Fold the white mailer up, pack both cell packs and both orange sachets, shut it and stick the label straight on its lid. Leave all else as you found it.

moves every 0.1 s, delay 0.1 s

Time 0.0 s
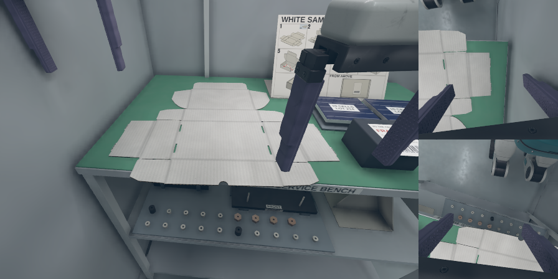C539 R537548294500600500400500492128e605497268 L432535349500600500400500493128e446495280 E496539

hold
E504508
E511525
E518539
E517537
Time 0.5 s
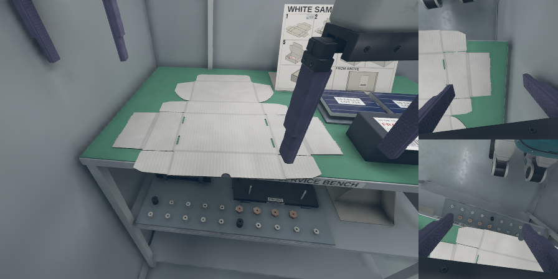C544 R539546294500600500400500496128e607496265 L437533352500600500400500496128e448493282 E498543

hold
hold
hold
hold
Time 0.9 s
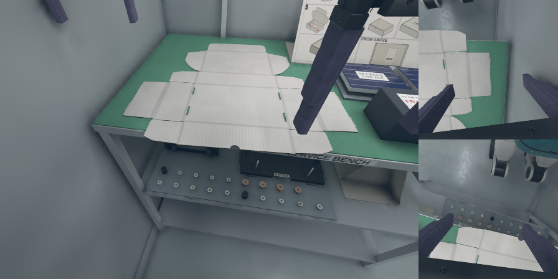C548 R542544293500600500400500500128e608494261 L441532355500600500400500500128e450491285 E500548

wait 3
R500499500 L500499500
R500495500e500495500 L500495500e500495500
R500489500e500488500 L500489500e500488500
R500483500e500482500 L500483500e501482500
R500479500e500480500 L500479500e499480500
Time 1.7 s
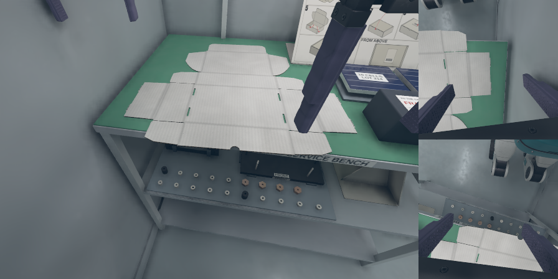C548 R542544293500600500400500500128e608494261 L442531354500600500400500500128e450491285 E500548

R500475500e499479500 L500475500e495481502
R500475500e499479500 L500475500e495482502
R500478500e500480500 L500479500e498481501
R500481500e500480500 L500480500e500481500
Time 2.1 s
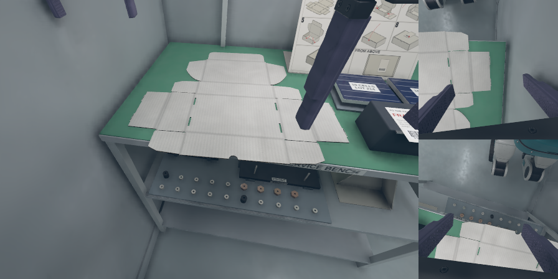C548 R542542293500600500400500500128e608492261 L442530354500600500400500500128e448491286 E500548

R500482500e500480500 L500481500e501480500
R500481500e500480500 L500481500e501480500
R500480500e500480500 L500480500e500480500
R500481500e500481500 L500481500e500480500
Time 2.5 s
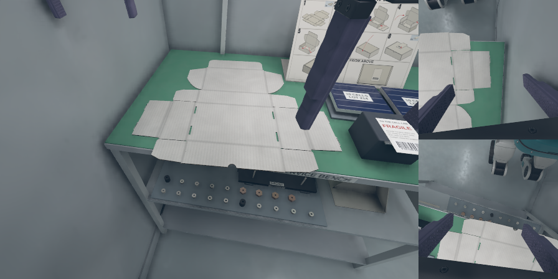C548 R542543293500600500400500500128e608492261 L441530354500600500400500500128e448491286 E500548

R500481500e500481500 L500481500e500481500
R500482500e500481500 L500481500e501481500
R500481500e500481500 L500482500e501480500
R500480500e500481500 L500480501e499481500
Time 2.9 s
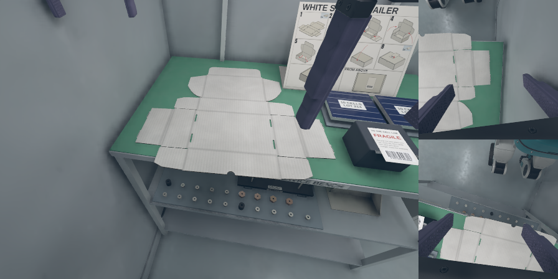C548 R542543293500600500400500500128e608493261 L441530354500600500400500500128e448492286 E500548

R500480500e500480500 L500479501e499480501
R500480500e500479500 L500480500e500479500
R500480500e500480500 L500480500e501479499
R500481500e500480500 L500481500e502479499
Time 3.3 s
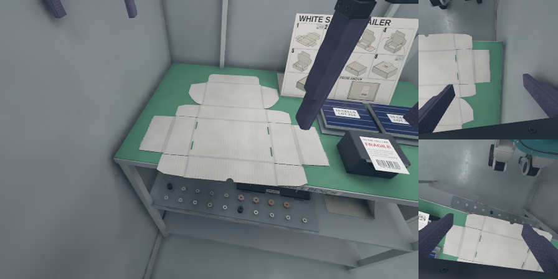C548 R542543293500600500400500500128e608492261 L441530355500600500400500500128e448491286 E500548

R500485500e501481500 L500485500e506478498
R500491500e501487500 L500491500e506483498
R500496500 L500496500
R500499500
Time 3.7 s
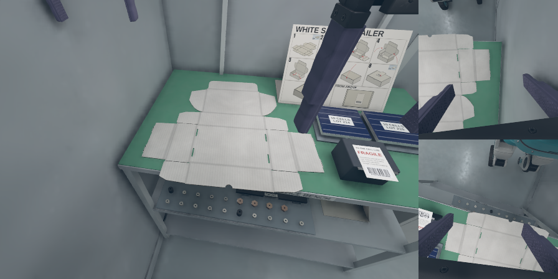C548 R542545293500600500400500500128e608494261 L441532355500600500400500500128e450492285 E500548

hold
hold
hold
hold
R497501499499501501500
